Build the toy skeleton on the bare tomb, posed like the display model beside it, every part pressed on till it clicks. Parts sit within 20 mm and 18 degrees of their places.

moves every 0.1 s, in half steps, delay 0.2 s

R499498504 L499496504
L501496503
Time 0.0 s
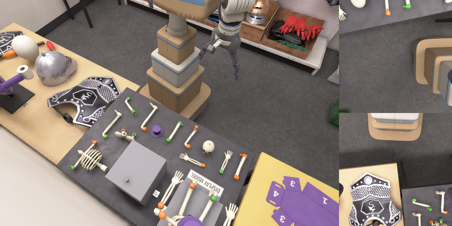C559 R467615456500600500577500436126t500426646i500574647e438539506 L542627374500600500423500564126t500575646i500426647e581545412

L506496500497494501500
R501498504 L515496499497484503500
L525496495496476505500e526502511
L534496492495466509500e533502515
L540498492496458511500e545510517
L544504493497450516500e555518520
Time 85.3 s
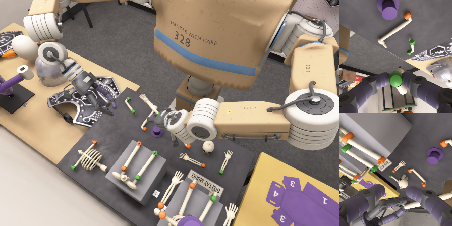C559 R449645342559571462507543590026t500479646i500521646e403590425 L490657341467576556407485465010t500514646i500487646e567581299

R473500525516554478500 L500504466453540516500
R474498527516556476500 L501502465453542514500
R478496529514554477500 L502498463454542512500
R482494530512550477500 L500494460452544512500e477456532
R488492532509546478500 L500492460453544510500e476458534
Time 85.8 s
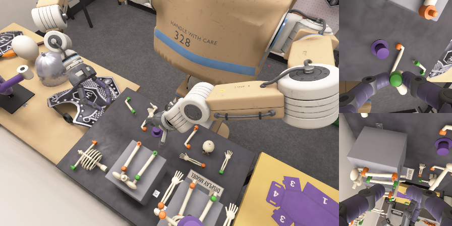C559 R440646348548568444560521578026t500479646i500521646e402594442 L489660332469590531408463514010t500514646i500487646e562570304

R496488532506540481500 L500490460454544506500e478464535
R503486528505532485500 L501486458454544504500e483474528
R505490516503518490500 L500484460457540503500e488484519
L500484462460538500500
L500484468465534497500
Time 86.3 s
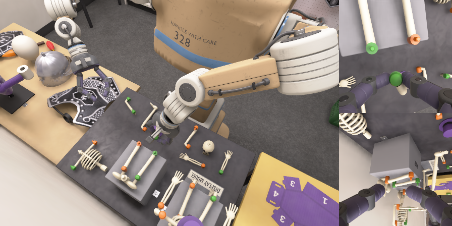C559 R437645356535564432588502547026t500479646i500521646e405594458 L489658319469595502428474564010t500514646i500487646e557559312

L500486473471526499500
L501500484479518500500
L503514490488510498500e488516498
L503512497
hold
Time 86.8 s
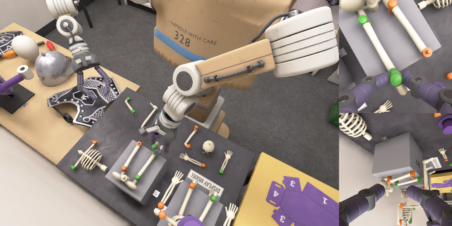C559 R437644356535564432589500545026t500479646i500521646e405594459 L488655310467593483449498586010t500514646i500487646e554555318

hold
L503498503
hold
hold
L504498499
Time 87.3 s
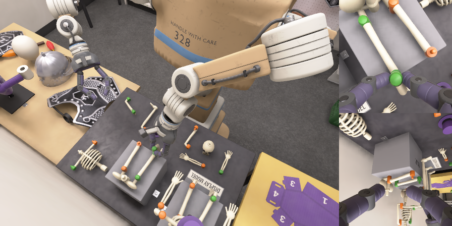C559 R437644356535564432589500545026t500479646i500521646e405594459 L488657310468593482450500587010t500514646i500487646e554557317

hold
R506496502 L504498499
hold
hold
hold
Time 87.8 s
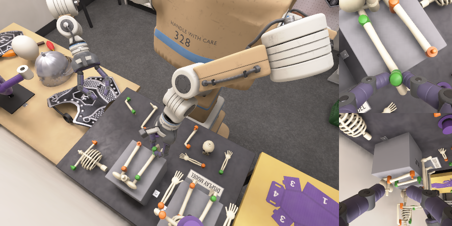C559 R437644356535564432589500545026t500479646i500521646e405594459 L488658310468593482450500587010t500514646i500487646e554557317

L502504501501494503500
L502510501503486503500
R503498499 L502512501503488503500
L502510501
L502506501502498501500
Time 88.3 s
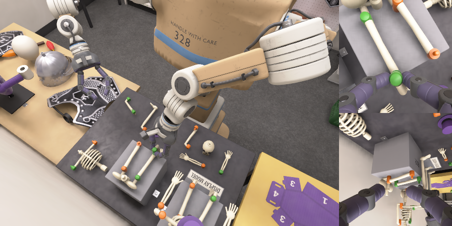C559 R437644356535564432589500545026t500479646i500521646e405594459 L488659310468593481445498584010t500514646i500487646e553558316

hold
hold
L504496501
hold
L504498501
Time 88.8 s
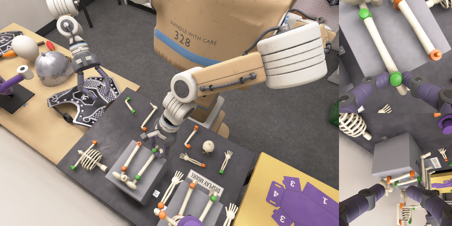C559 R437644356535564432589500545026t500479646i500521646e405594459 L488661310468593482444497583010t500514646i500487646e553560315

L504500501e498512493
L504504501e499516489
L502504501e499516491
L502504501e497514495
L504504501
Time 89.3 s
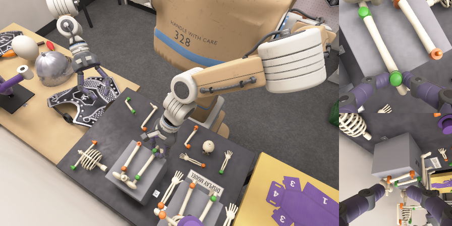C559 R437644356535564432589500545026t500479646i500521646e405594459 L488662310468593482444497583010t500514646i500487646e553561314

hold
hold
L502502501
L502506501
L502504501
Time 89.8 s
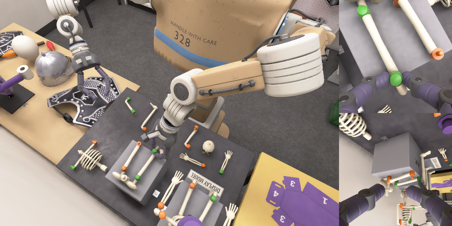C559 R437644356535564432589500545026t500479646i500521646e405594459 L488663310468593482444497583010t500514646i500487646e553563313

L504500501
hold
hold
Lt500490496i500514495
Lt500497499i500505499
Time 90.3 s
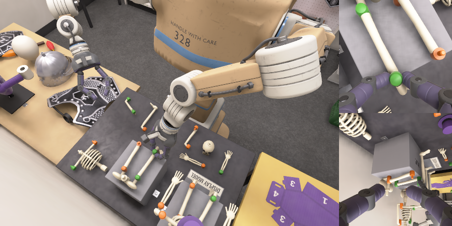C559 R437644356535564432589500545026t500479646i500521646e405594459 L488664310468593482444497583010t500514646i500487646e553564313

Lt500501500i500499500
Lt500503500i500497499
Lt500505500i500496499
Lt500509500i500491499
Lt500506500i500492500
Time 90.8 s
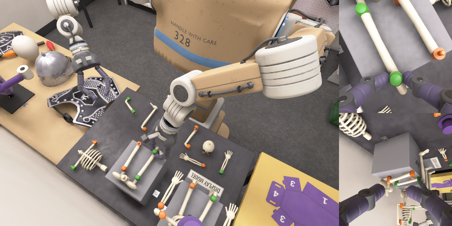C559 R437644356535564432589500545026t500479646i500521646e405594459 L488664310468593482444497583015t500517646i500485647e553564313

Li500495500
L504494501
L508480502498500499500
L509466505499500497500
L500468500501500490500
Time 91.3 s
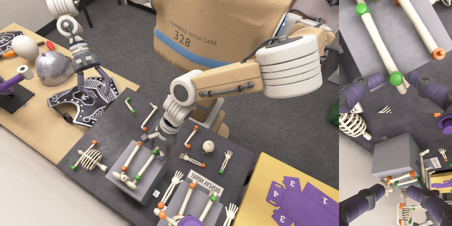C559 R437644356535564432589500545026t500479646i500521646e405594459 L488663310468593482444497583029t500523646i500477646e553563313

L491476495503500484500
L492480498508498482500
L501484503512496481500
L507490504
L506496502503500497500
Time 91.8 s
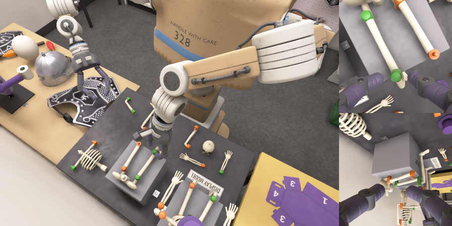C559 R437644356535564432589500545026t500479646i500521646e405594459 L487657310480597485443500582029t500523646i500477646e550560318

hold
hold
Lt500495500i500505500
L504500501
L504502501
L504502501t500495500i500505500
